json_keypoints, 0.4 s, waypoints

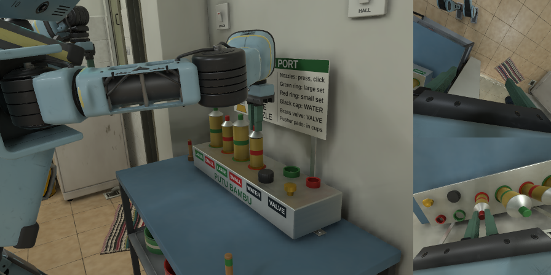R 583 -316 208, 0 0 -100, 24 97 0, 13. L 362 300 347, 0 1 -100, 0 100 1, 110. Base. Camera -90 -898 463, 61 73 -30, 75 -66 -7
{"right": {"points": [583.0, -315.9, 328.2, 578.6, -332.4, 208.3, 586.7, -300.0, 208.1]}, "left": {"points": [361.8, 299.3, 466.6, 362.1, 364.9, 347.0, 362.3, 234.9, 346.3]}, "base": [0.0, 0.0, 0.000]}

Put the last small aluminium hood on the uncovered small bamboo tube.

{"right": {"points": [583.0, -315.8, 324.2, 580.2, -326.1, 204.2, 585.1, -306.3, 204.2]}, "left": {"points": [362.0, 299.2, 466.4, 362.3, 364.9, 346.8, 362.5, 234.9, 346.0]}, "base": [-0.1, -0.1, 0.000]}
